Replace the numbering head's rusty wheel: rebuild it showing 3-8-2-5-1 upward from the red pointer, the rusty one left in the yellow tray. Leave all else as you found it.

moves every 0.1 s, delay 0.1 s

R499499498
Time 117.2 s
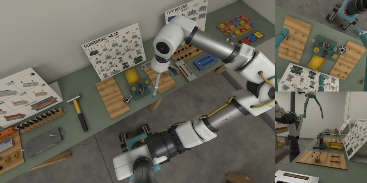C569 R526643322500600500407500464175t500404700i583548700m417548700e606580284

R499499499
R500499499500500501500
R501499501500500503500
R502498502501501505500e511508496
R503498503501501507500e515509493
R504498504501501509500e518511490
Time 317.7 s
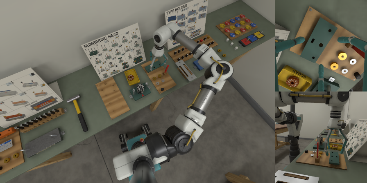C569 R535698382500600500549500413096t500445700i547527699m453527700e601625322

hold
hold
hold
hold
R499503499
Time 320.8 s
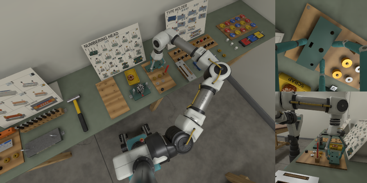C569 R535705382500600500549500413064t500454699i529520698m473520698e602627322

R499479499
R499464499e497486498
R499450498i498492499m502489499
R497440494
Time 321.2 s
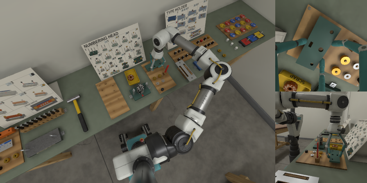C569 R535698382500600500549500413064t500453699i530519699m473519699e601624321

R494436487
R486442475i500492499m502489498
R479452462
R472468450e501485493
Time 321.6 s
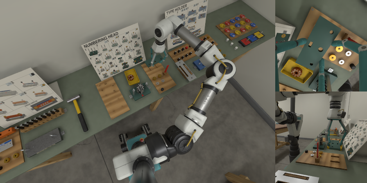C569 R532679378500600500549500413065t500452699i530518699m472518699e600617320

R468482443i501492499m501490499
R466492440
R466496438
R466498438
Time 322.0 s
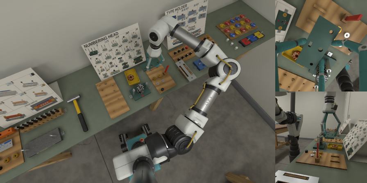C569 R524673362500600501549501413065t500452699i531518699m472518699e600614318

R466498438e493492501
R466498439e489488501
R468500443
R475506455
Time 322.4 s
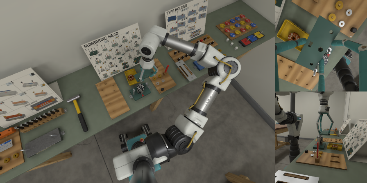C569 R513673342500600501549501413065t500452699i531518699m472518699e598610318

R483512469
R491511483
hold
hold
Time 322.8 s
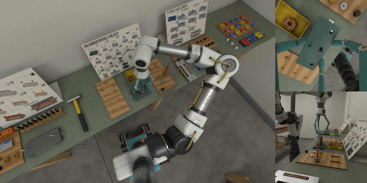C569 R507676330501600501549500413065t500452699i531518699m472518699e594608320

hold
hold
R500499498
R499499497
R499501497
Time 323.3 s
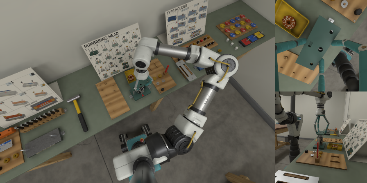C569 R506677329500600500549500413065t500452699i531518699m472518699e594608320

R499503497
R499505498
R500507499
R499509499
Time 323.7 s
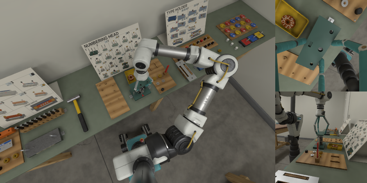C569 R506679329500600500549500413065t500452699i531518699m472518699e594609320

R499511499
R499512498
R500511498
R500508498
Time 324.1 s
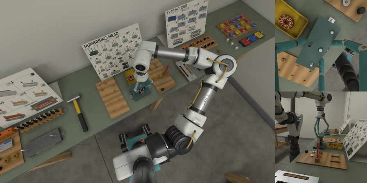C569 R506682329500600500549500413065t500452699i531518699m472518699e594610321

hold
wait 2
R499498499
hold
Rt500507500i500496500m500495500
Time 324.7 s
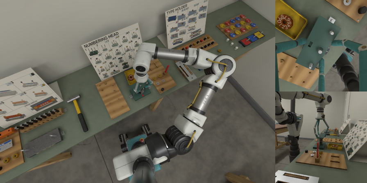C569 R506684329500600500549500413065t500452699i531518699m472518699e594611321

Rt500499500i500499500m500500501
Ri501500500m499500500
Rt500499500i502501500m498501500
Rt500499500i503501500m497501499
Rt500498500i503501500m497501500
